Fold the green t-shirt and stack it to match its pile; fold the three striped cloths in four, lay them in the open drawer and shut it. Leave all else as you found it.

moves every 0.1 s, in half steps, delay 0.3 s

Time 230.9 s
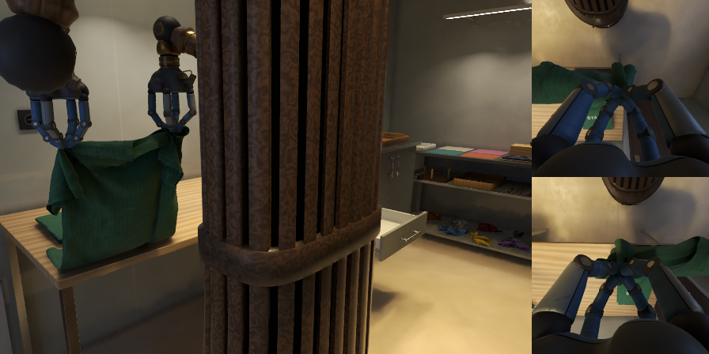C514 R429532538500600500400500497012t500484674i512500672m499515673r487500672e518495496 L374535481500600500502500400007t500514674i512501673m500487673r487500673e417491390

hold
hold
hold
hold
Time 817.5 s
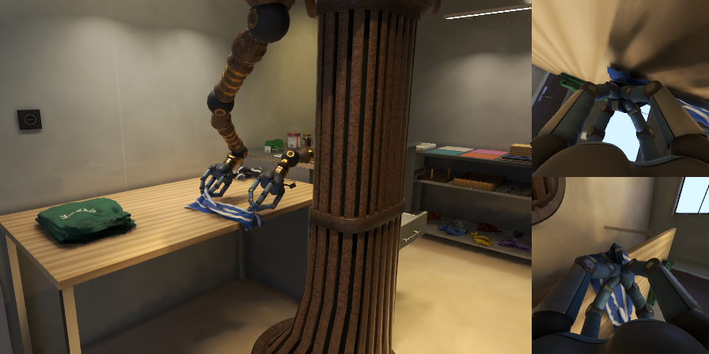C514 R490622623446563445418445518001t500489673i510500672m498509672r490498672e628551669 L429622672446563444566573519001t500511675i509501673m501490674r490503674e456514629

R501500498
hold
L500498497501500498500
hold
R500500497
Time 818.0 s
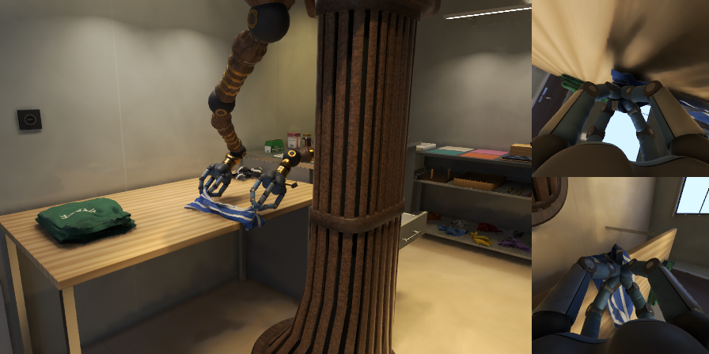C514 R491622624446564445418446517001t500489673i510500672m498509672r490498672e629550670 L428622673446564444566573519001t500511675i509501673m501490674r490503674e457514629

hold
hold
R502500497501500498500 L494498501
R507500497 L488498506503500500500
R508500499503500500500 L486500510
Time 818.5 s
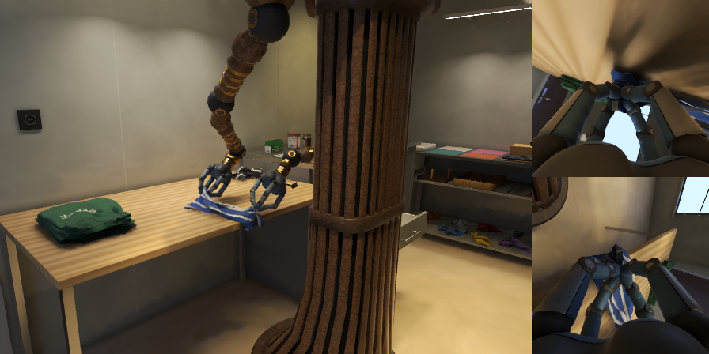C514 R491622624446564445418446517001t500489673i510500672m498509672r490498672e629550670 L428622673447564445567572520001t500511675i509501673m501490674r490503674e456514629

R507502500504500498500 L487500508501500498500
R504502498 L495498504
L498498499
hold
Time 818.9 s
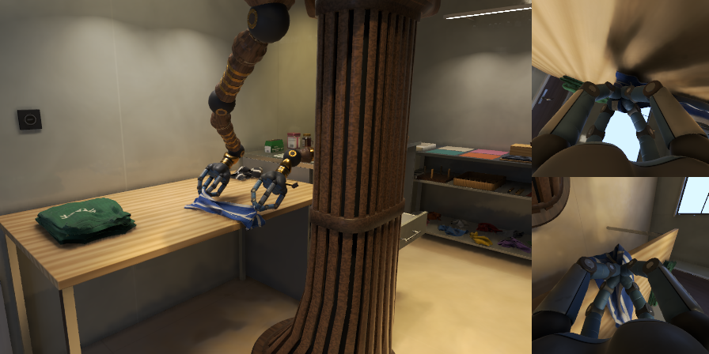C514 R492622624447565446417446517001t500489673i510500672m498509672r490498672e630549670 L426622675447565445567572520001t500511675i509501673m501490674r490503674e458514630

hold
hold
hold
hold
L499498494
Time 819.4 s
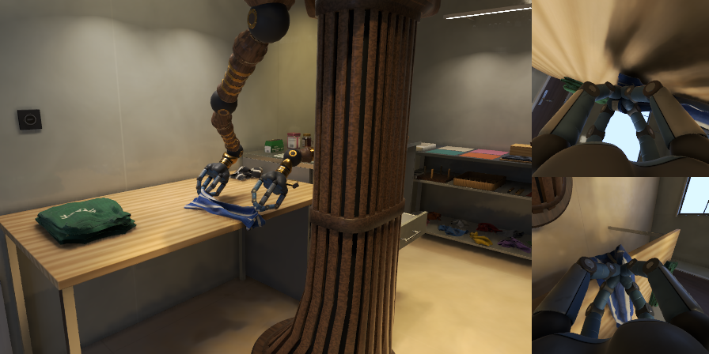C514 R493623624447566446417447516001t500489673i510500672m498509672r490498672e630549670 L425622676448565445567571520001t500511675i509501673m501490674r490503674e459514630

hold
hold
hold
R504500501 L502498501503500500500
R508502503502500497500 L504500505504500498500
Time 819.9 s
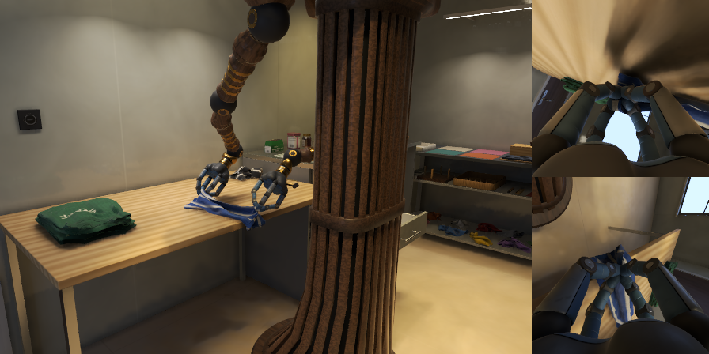C514 R493623624447566446417447516001t500489673i510500672m498509672r490498672e630549670 L425622676448565445567571520001t500511675i509501673m501490674r490503674e458514630

R509502504 L504500505503502495500
R509502504504500498500 L505502503e507494507
R510502503505500496500 L504502505504500498500
R509502501 L505500506504500498500
L503500502502500497500
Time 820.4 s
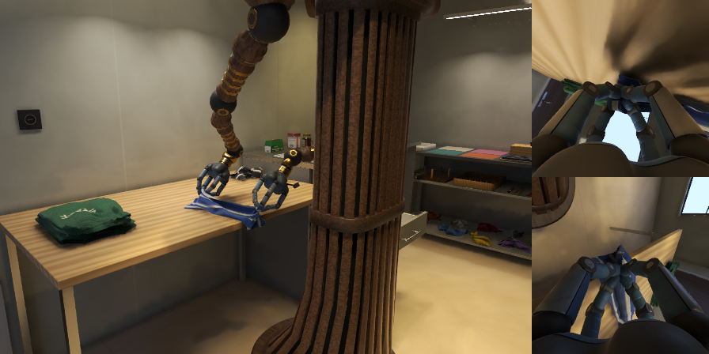C514 R494623625448567447416448516001t500489673i510500672m498509672r490498672e631549670 L425623677448567447569570521001t500511675i509501673m501490674r490503674e458514630

R501500498501500498500
L501498496
hold
hold
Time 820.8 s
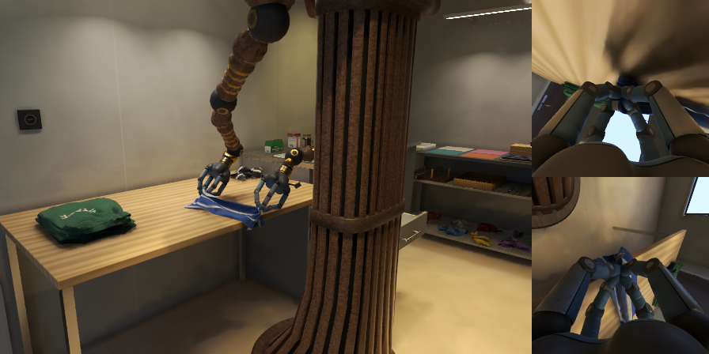C514 R496624626449569448415449515001t500489673i510500672m498509672r490498672e632548670 L426624679450569448570568523001t500511675i509501673m501490674r490503674e458513631

hold
R501496498 L500494497
R501494498t500515490i476500482m502476482r524502483 L500492497t500482487i474499480m499528478r529497478
R500496497t500502498i493500495m502493495r507502496e497498508 Lt500497497i493499495m499509493r509497493
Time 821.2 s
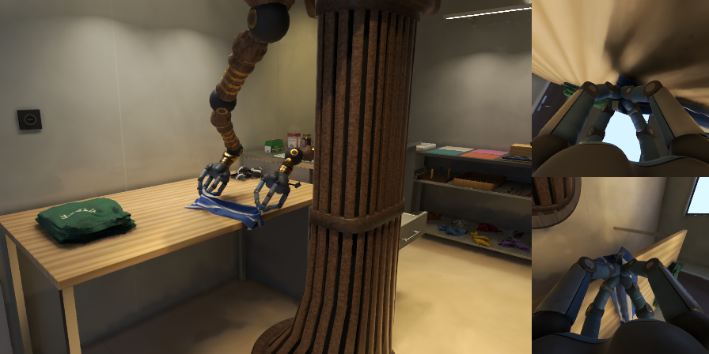C514 R496624626450570449415449515001t500489673i510500672m498509672r490498672e632549670 L426624679450569448570568523001t500511675i509501673m501490674r490503674e458512631

R500498497t500489504i511500504m502512504r489502505 Lt500511503i512499504m498489503r490497503
Rt500486506i516500507m502517507r484502507 Lt500514504i517498506m498484504r485497504
Rt500486505i518500507m501518507r482502507 Li517498506m498483505r483497505
Rt500493503i509500504m500510504r490501504 Li510499503m500490503r489499503
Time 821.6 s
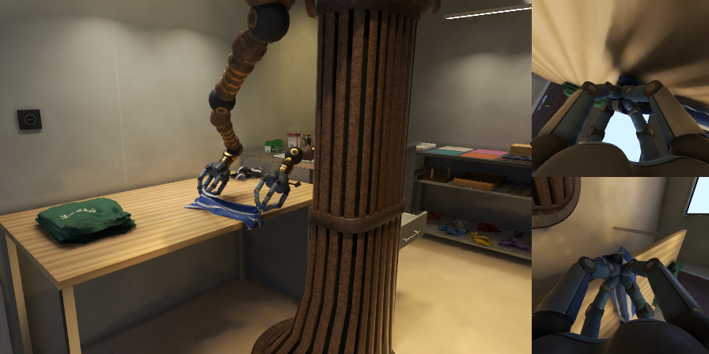C514 R496623626450570449415449515002t500488674i511500672m499510673r490498672e632548671 L426623679450569448570568523004t500513675i510501673m502489674r489503675e457512631

Rt500497500i504500501m500504501r495500501 Lt500503501i505500501m500495501r495500501
Rt500497500i503500500m500504500r496500500 Lt500504500i504500500m500496500r497500500
Ri503500500m500503500 Lt500504500m500497500
Rr498500500
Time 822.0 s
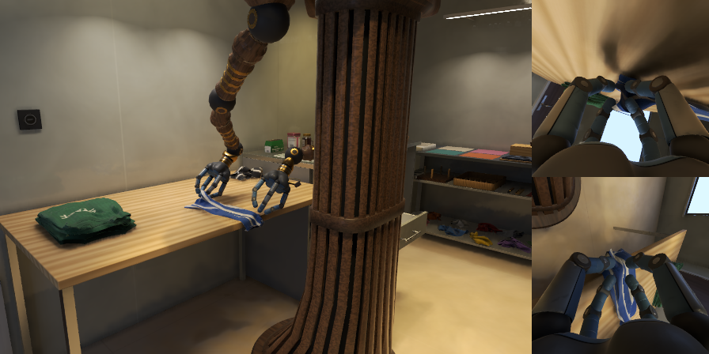C514 R496623626450569449415449515034t500473679i527500679m500527679r473500679e632548671 L426623679450569448570568523033t500526679i526500679m500473679r473500679e457512631

Rt500498500i503500500m500502500r498500500 Lt500503500i503500500m500498500r497500500
Rt500496500i505500500m500504500r496500500 Lt500504500i505500500m500496500r495500500
Rt500496500m500504500
hold
hold
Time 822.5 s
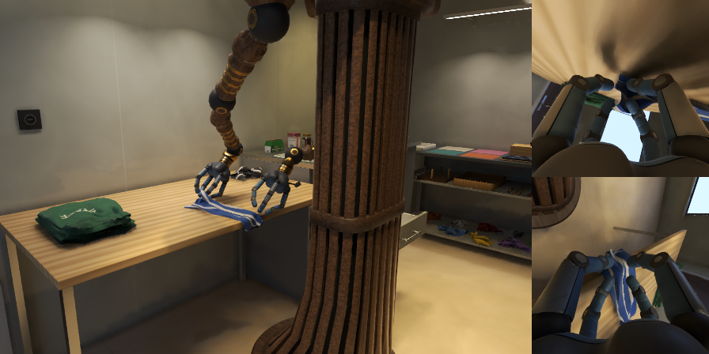C514 R496623626450569449415449515039t500471679i529500679m500529679r470500679e632548671 L426623679450569448570568523040t500530679i529500679m500470679r471500679e457512631

hold
Rt500499500i501500500m500501500r499500500 Lt500501500i501500500m500499500r499500500
hold
Rm500501500r499500500 Lt500501500m500499500
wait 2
R508492503t500498500i502500500m500502500r498500500 L508492503t500502500i502500500m500498500r498500500
R514486508 L512484511t500503500i503500500m500497500r497500500
R516484512t500497500i503500500m500503500r497500500 L514482515t500503500m500497500
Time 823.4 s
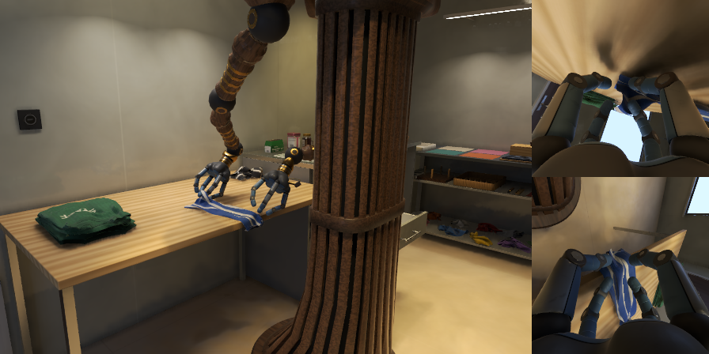C514 R496623626450569449415449515049t500466679i535500679m500534679r466500679e632548671 L426623679450569448570568523049t500534679i535500679m500466679r465500679e457512631

R516484512 L514484512
R515484510503500500500 L513482509503500500500
R511480508505500496500 L511478508505500496500
R510478507503500495500 L509476509505500496500
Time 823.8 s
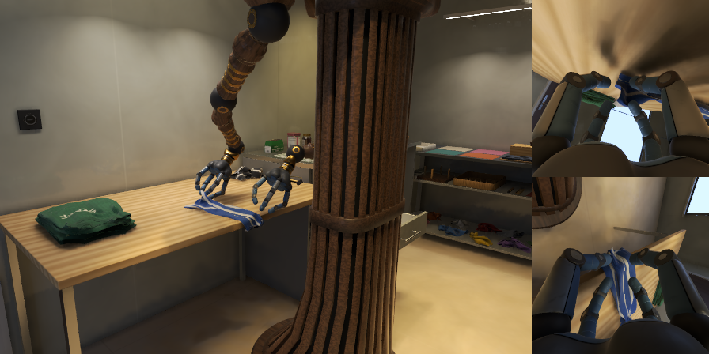C514 R499621628450570449415449515053t500464679i536500679m500536679r464500679e635546672 L428621681450569448570568523054t500537679i537500679m500463679r463500679e459511632

R509478509503500495500 L510478507503500495500
R510480510505500496500 L513478506503498495500
R511480508505500496500 L511478508505498496500
R508488503 L505486503
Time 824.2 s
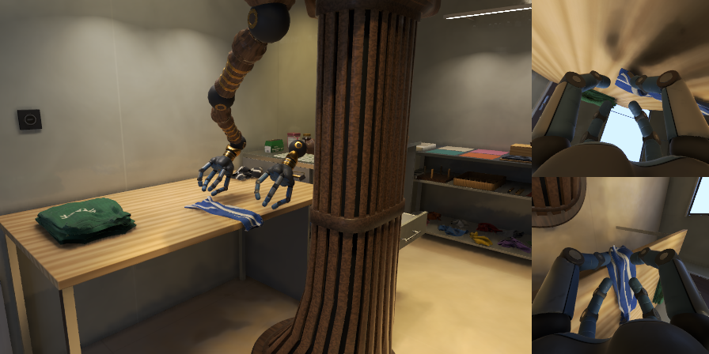C514 R502617631451572450414451514056t500462679i538500679m500538679r463500679e638544673 L431617684451572450571566524055t500538679i538500679m500462679r462500679e455508632

L501494498
R500500497
hold
hold
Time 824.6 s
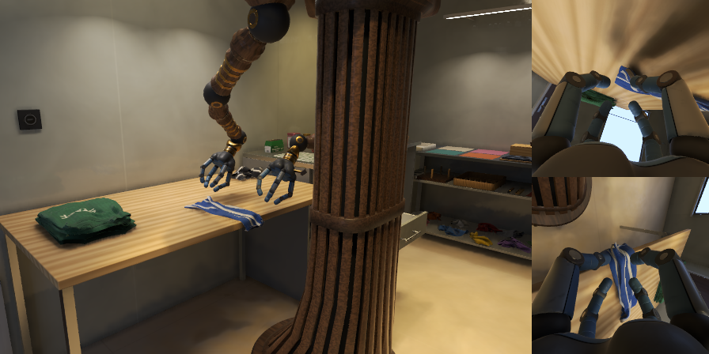C514 R504613633453574453413453512056t500462679i538500679m500538679r463500679e639543673 L433613686453574452573563527055t500538679i538500679m500462679r462500679e452506632

R500490500505498496500e489502509 L504486488500510490500
R500480503510498490500t500499500i501500500m500501500r499500500e483506510 L508474479501520481500t500501500i501500500m500499500r499500500e425474467
R498476503512500486500e479510505 L505470472502522480500e418470459
R498478503514500488500 L505470472502522480500
R501478506513500489500 L507468473501522478500
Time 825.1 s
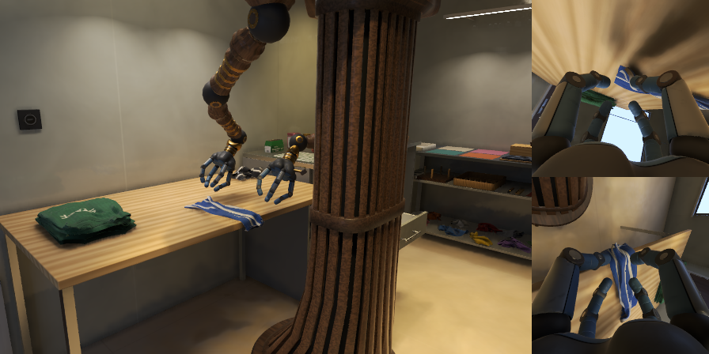C514 R504612634454576453412453511056t500462679i538500679m500538679r463500679e639543674 L434612686454575453575561524055t500538679i538500679m500462679r462500679e448505630

R503478507511500488500r499500500 L509468474501522478500i501500500m500499500r499500500
R501478506511500488500 L509470474501522478500
R499478504514500488500 L506470475501522478500
R499478504514500488500 L506470475501522478500e456478462
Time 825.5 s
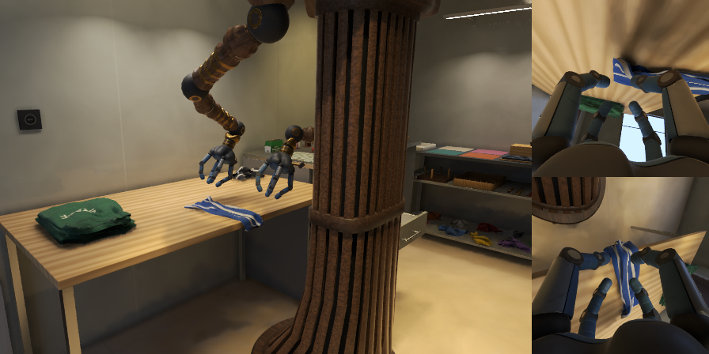C514 R504608636461583461408461507057t500461679i539500679m500538679r462500679e635545675 L435606681459583463587548511057t500539679i538500679m500462679r462500679e431499620

R499478504513500489500t500499500i501500500m500501500r499500500 L507470473501520478500t500501500e459476461
R499478504513500489500 L506470475501520478500
R499478504513500489500t500498500i502500500m500502500r499500500 L506472475502522480500t500502500i502500500m500499500r499500500
R498482506513502492500 L505478469500526486500
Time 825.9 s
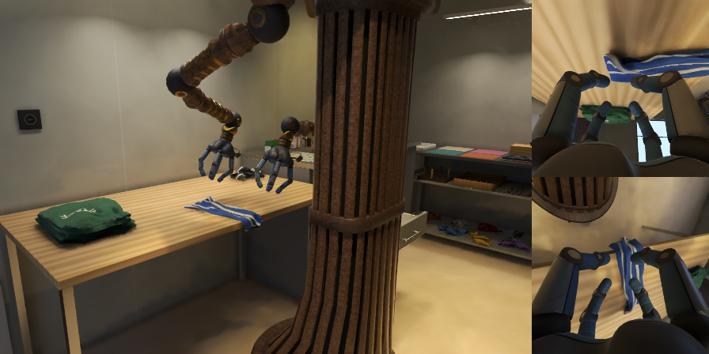C514 R504603638469590469405469504057t500461679i539500679m500538679r461500679e629548675 L438599676467590471594533494058t500539679i539500679m500461679r461500679e419494610

R494484505512502496500t500498500i502500500m500502500r498500500 L504484463499530494500t500502500m500498500r498500500
R491484509511502498500e476508503 L505490462500532497500
R493484510512502501500t500498500i502500500m500502500r498500500 L503490461501532498500t500502500i502500500m500498500r498500500
R493486507512500501500 L501488461501532498500e476476471
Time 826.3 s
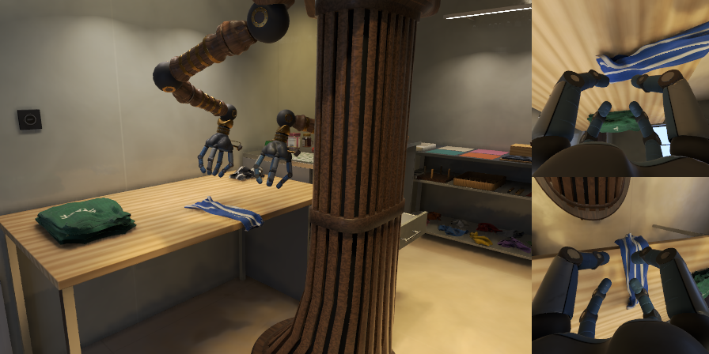C514 R504599640476594477403475502061t500460679i540500679m500540679r460500679e622551674 L439594670475594477595520477060t500540679i540500679m500460679r460500679e411490600

R491486506512500501500t500498500i502500500m500502500r498500500 L503488461500532497500t500502500i502500500m500498500r498500500e477470474
R491486506513502499500e479512485 L503488461500532497500t500501500
R493484510513502499500i502500500m500502500r498500500e479514478 L502490462501530498500t500502500i502500500m500498500r498500500
R493484510512502501500t500499500e480512483 L503490461501530498500t500501500
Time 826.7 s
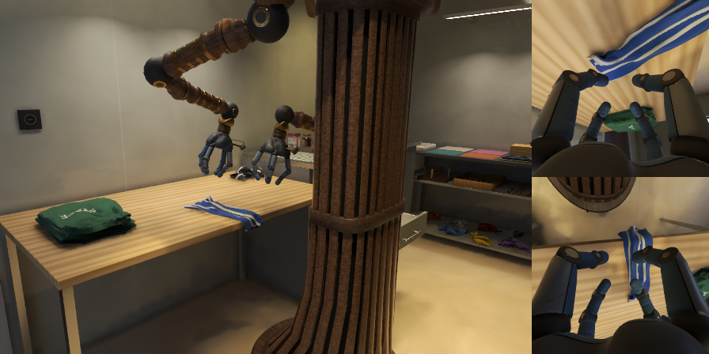C514 R502596643476596486403475501065t500458679i542500679m500542679r458500679e619552674 L439592662471595485587519454064t500542679i542500679m500458679r458500679e406486593

R493486507512502501500t500498500i502500500m500502500r498500500 L503488461501532496500t500502500i502500500m500498500r498500500
R493486507513502499500e479512485 L502488462500532497500
R491484509513502499500i502500500m500502500r498500500e479514475 L502488462501532498500t500502500i502500500m500498500r498500500
R491484509512500501500t500499500e480514473 L503488461501532498500
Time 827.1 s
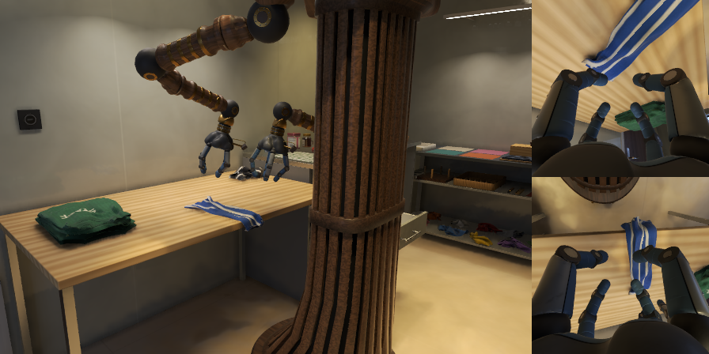C514 R500592645475597494403475500068t500456679i544500679m500544679r456500679e615554671 L440589654470595493573518434068t500544679i544500679m500456679r456500679e401480586

R494486508512502501500t500498500i502500500m500502500r498500500e481512474 L503488461500532497500t500502500i502500500m500498500r498500500
R494486508513502499500e481512474 L502490462500532497500t500501500
R493484507513502499500m500502500e479510475 L502490462502532497500t500502500i502500500m500498500r498500500
R493486507512502501500t500499500i501500500r499500500e480510476 L502488462502532497500t500501500
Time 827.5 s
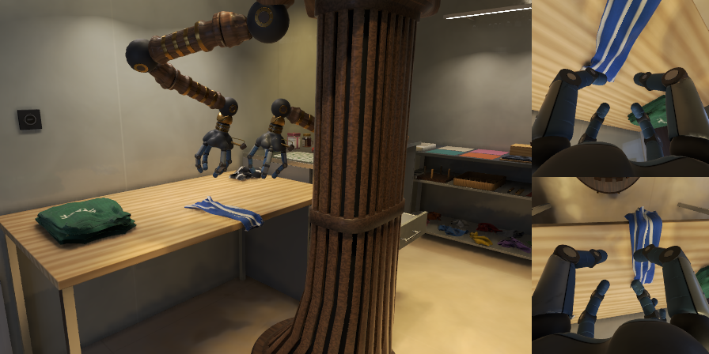C514 R498590647475597502403475499071t500455679i545500679m500545679r455500679e611557667 L440587647471596501556518419071t500546679i545500679m500455679r455500679e397474578

R493486510512502501500t500498500i502500500m500502500r498500500e481510474 L502488462500532497500t500502500i502500500m500498500r498500500
R493484510513502499500e480510473 L502488462500532497500t500501500
R494484508513500499500e479508478 L504488463501532498500t500502500i502500500m500498500r498500500
R494486508512500501500t500499500i501500500m500501500r499500500e480508483 L503490461501532498500t500501500
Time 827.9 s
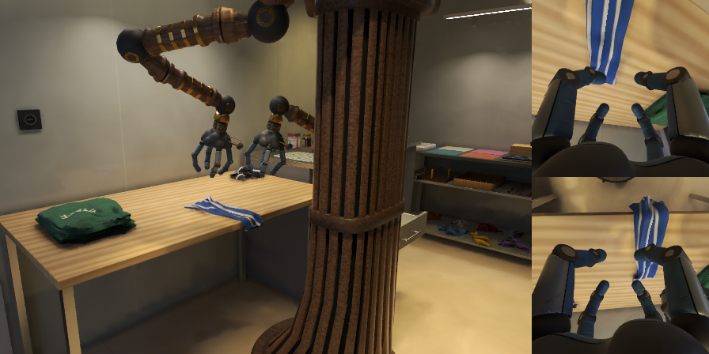C514 R496586650475596512403475497075t500453679i547500679m500547679r453500679e607559662 L441585638474596510532518407075t500548679i548500679m500453679r453500679e393466569

R494486508510502500500e483506490 L503490465501530498500
R498492506507502500500e487504494 L502492480501518498500
Rm500501499r499500499e495502497
hold
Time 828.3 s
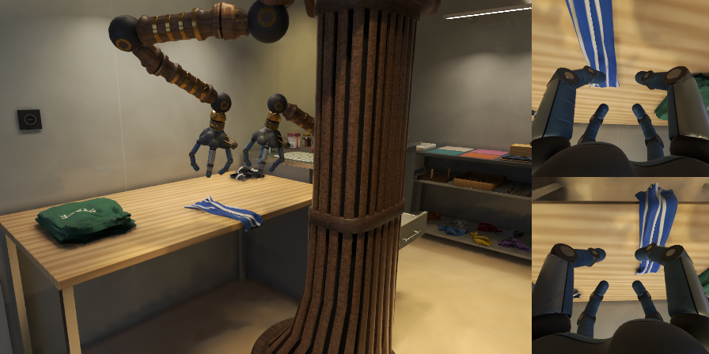C514 R494583652475595521403476496078t500451679i549500679m500549679r451500679e604561658 L441582630479596516507518402079t500550679i550500679m500451679r451500679e391458561

R503498500
R503498500
hold
L504500501
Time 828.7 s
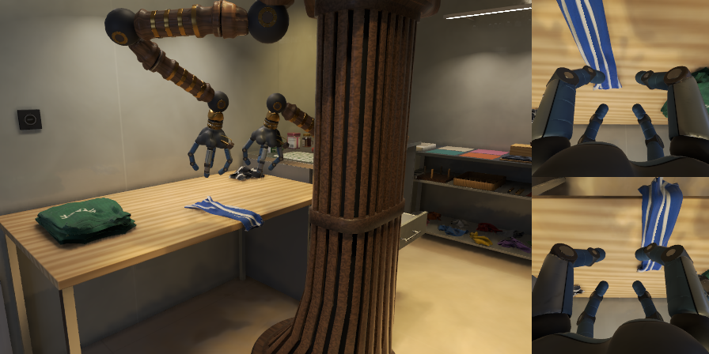C514 R494582653476594524403476496079t500450679i549500679m500550679r451500679e602561657 L441582628481596519499519402079t500550679i550500679m500450679r450500679e391455558

R504500501
hold
hold
R502498501
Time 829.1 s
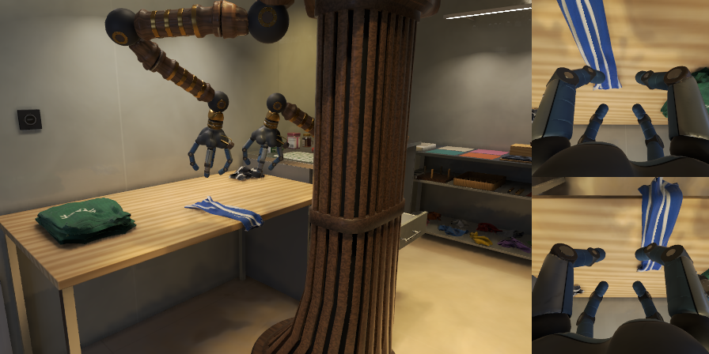C514 R494582653476594524403476496080t500450679i549500679m500550679r450500679e602561657 L441582628481596518500519402079t500550679i550500679m500450679r450500679e391455558

hold
B497501500
B488504500
B475508501
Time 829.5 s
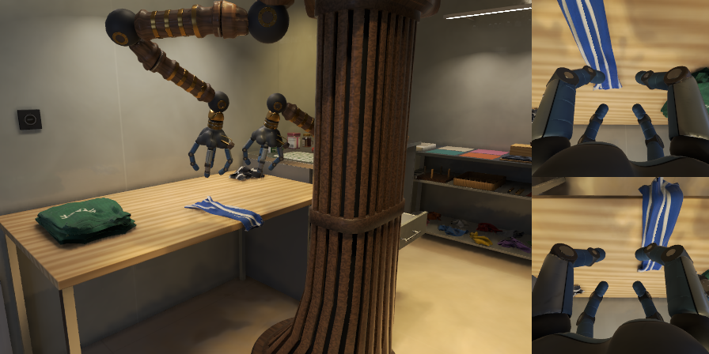C514 R494582654476594524403476496080t500450679i549500679m500550679r450500679e603561657 L442582628481596518500519402079t500550679i550500679m500450679r450500679e391455558

B463512501
L507494490 B454515501
B447517502
B443518502
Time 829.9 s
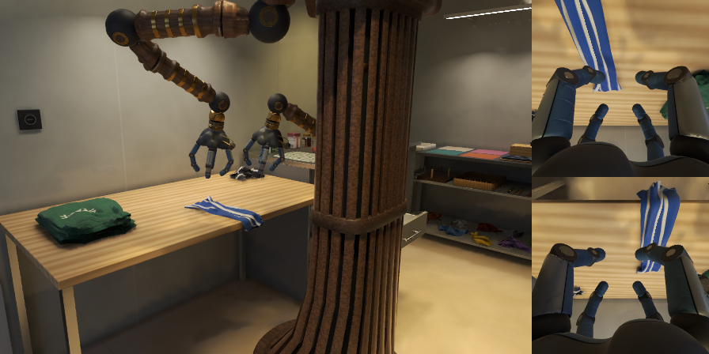C514 R495582651476594524403476496080t500450679i549500679m500550679r450500679e605561652 L443582626481597518500518402079t500550679i550500679m500450679r450500679e393455553

B443518501
B446517501
B452516502
B460513501
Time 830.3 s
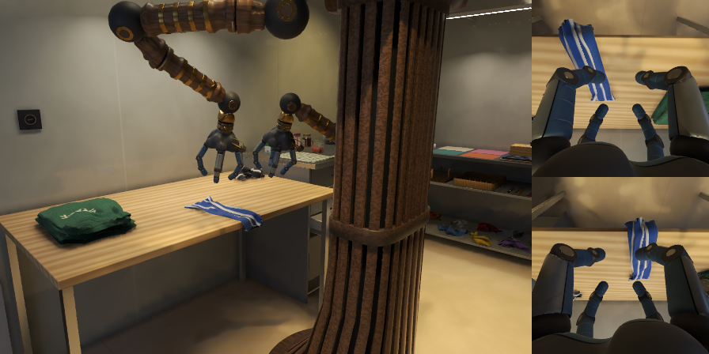C514 R507582626475594524403476495080t500450679i549500679m500550679r450500679e616561631 L455582600481596518500519402079t500550679i550500679m500450679r450500679e405455531

B471509501
B482506501
hold
hold
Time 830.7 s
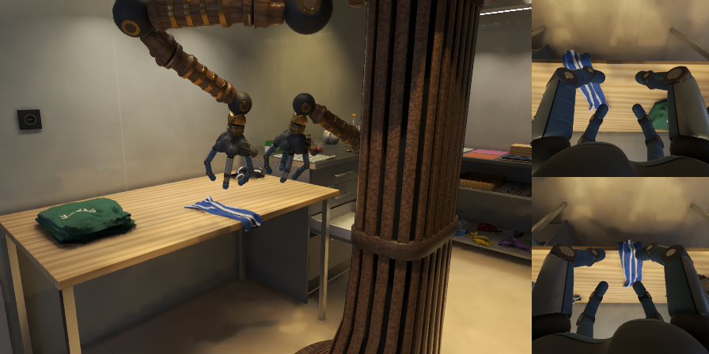C514 R518582606475594524403476495080t500450679i549500679m500550679r450500679e626561611 L466582580481596519501519402079t500550679i550500679m500450679r450500679e415455510

R480514515498498499500t500502499i498500499 L500514500507512505500t500499500i499500500m500501500r501500500 B500500500
R461526524498496496500t500506499i495500499m500496500r504500500 L501526491514522508500
R457526519497496493500t500505500i495500500 L507528480519526508500t500496499i494500498m500506498r506500498
R456524518496496495500t500504500i495500500m500496500r504500500 L507526480517526510500t500498500i498500500m500502500r502500500e501546440
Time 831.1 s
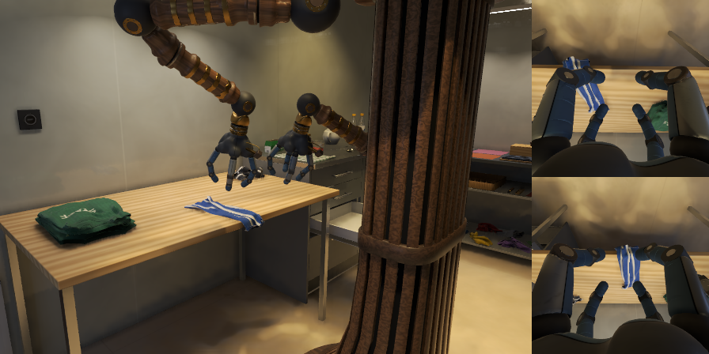C514 R520582602475594524403476495080t500450679i549500679m500550679r450500679e628561607 L468582576481596518501519402079t500550679i550500679m500450679r450500679e418455506

R454528524498496496500t500504500i496500500m500496500r504500500 L505528486516526509500t500497499i496500499m500505499r505500499e508562423
R456530528498494496500t500505500i495500500m500496500r504500500 L501530491516526509500t500500501i500500501m500500501r500500501e512562410
R456530528498494496500i495500500m500496500r504500500 L503530492519526508500e520562409
R455528529498496496500t500504500i495500500m500496500r504500500 L504530491519526508500t500499500i500500501e523552406
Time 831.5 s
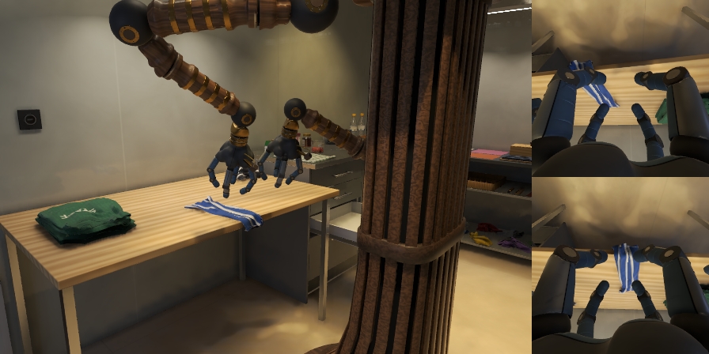C514 R510588607479596521402480492071t500456679i544500679m500546679r454500678e620563599 L468588574480592533481529406073t500547678i546500678m500454678r454500678e418464495

R456526528498496496500t500504500i495500500m500496500r504500500 L504528488516526509500t500499500e529550408
R457526523498496496500t500504500i495500500m500494500r506500500 L502528487516526509500t500498500i498500500m500501500r501500500e545562388
R457528523498496496500t500504500i495500500m500496500r504500500 L503530490516524509500e567580368
R458526524498496496500t500504500i496500500m500496500r504500500 L503526490516522509500e581580371
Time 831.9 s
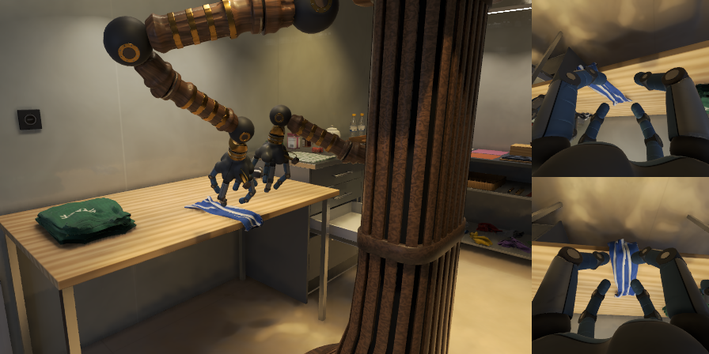C514 R499595613482597517402484489062t500461679i539500679m500542679r458500678e609564589 L468595573482586548461539417073t500547679i546500679m500454679r454500679e422477475

R460528525496498495500m500496500r504500500 L502516494511516505500e560552415
R460530525495498494500m500496500r504500500 Le525520469
R460532525493500493500i497500499m500498499r502500499
R460532525491502491500t500506498i491500497m500493497r507500497
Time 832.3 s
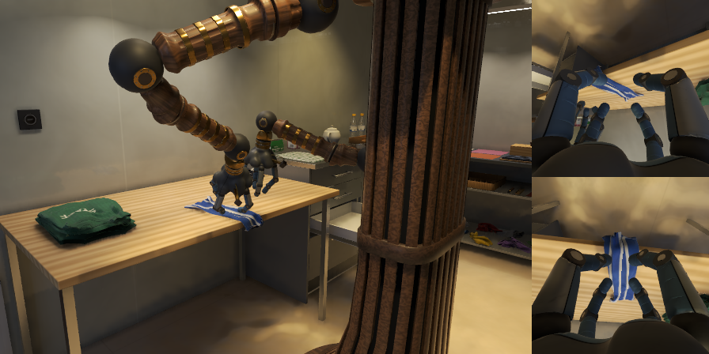C514 R489601618486598514402488486051t500466679i534500679m500537679r463500679e594563578 L468601570487578561443544431070t500545679i545500679m500455679r455500679e436493449

R461530524491500491500t500499500i499500500m500501500r499500500
R461530524493500493500t500503499i496500498m500495499r505500499
R462530522493500493500t500497501i505500502m500501502r499500502 L504498498502500501500
R462528522491500491500
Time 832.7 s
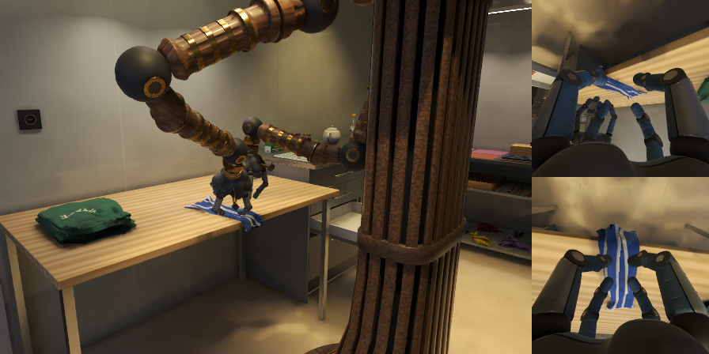C514 R480609624492599507401493486045t500468678i530500678m500533678r467500678e577558571 L468602571488577562441545433070t500545679i545500679m500455679r455500679e439495445

R477518515t500498501
R493504507
Ri501500500
hold
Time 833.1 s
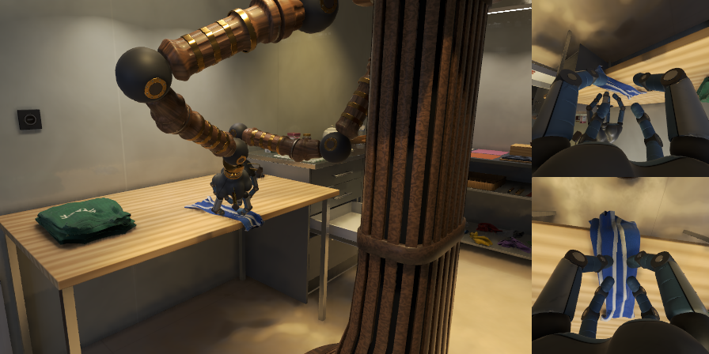C514 R471616628500600500401500486044t500468678i530500678m500531678r469500678e559550572 L468602570488577563441545434070t500545679i545500679m500455679r455500679e439496445

hold
R501500498500500500500
R497512500e487492498
R490542503e480488503
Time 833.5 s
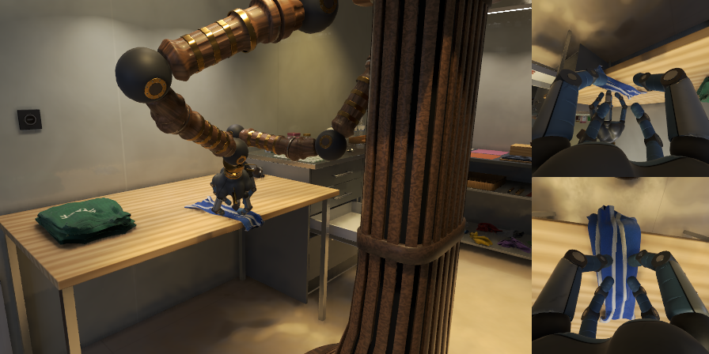C514 R470617629500600500401500486045t500468679i532500679m500532679r468500679e558550573 L468602570488577563441545434070t500545679i545500679m500455679r455500679e440496445

R489558502
R496542502
R500520500
R503512500
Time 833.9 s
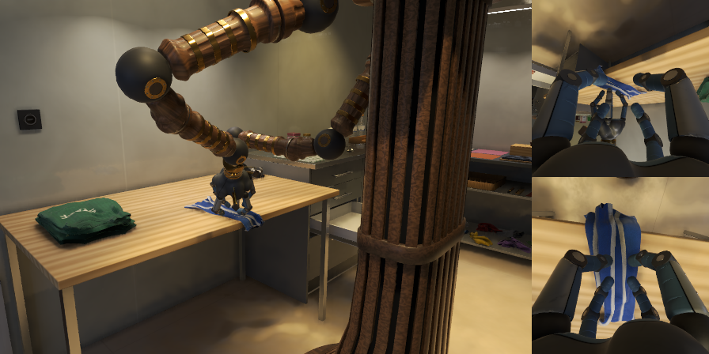C514 R468622629500600500401500486045t500468679i532500679m500532679r468500679e556548573 L468602570488577563441545433070t500545679i545500679m500455679r455500679e439496445

R504510501
R504506501
hold
hold
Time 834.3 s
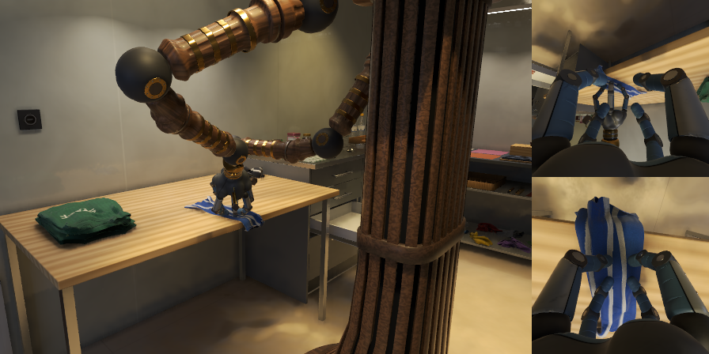C514 R467629630500600500401500486045t500468679i532500679m500532679r468500679e555548574 L468602570488577563441545433070t500545679i545500679m500455679r455500679e440496445

Rt500499500i501500500m500501500r498499500
R505500503t500497500i503500500m500504500r495499500
Rt500494500i505500500m499507500r492499501
R507500505t500495500i503500500m499505500r494499501
Rt500491500i506500500m499509500r490500501
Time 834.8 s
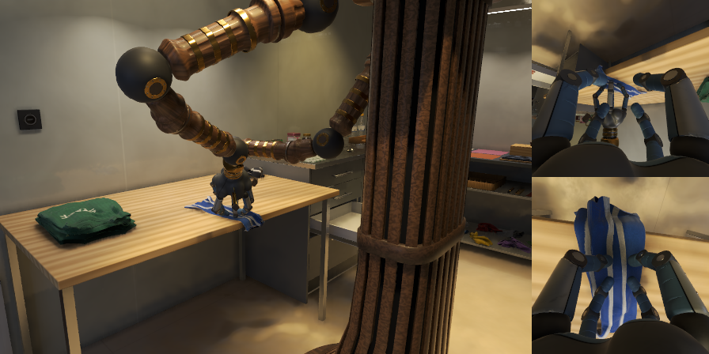C514 R467629630500600500401500486045t500467679i533500679m500532679r468500678e556548574 L468602570488577563441545434070t500545679i545500679m500455679r455500679e440496445

R508500503
R507500505t500490501i509500500m500509500r487501501
R505500503t500492501i509500500m500503500r489501501
R505500503t500490501i511500500m500503500r487501501
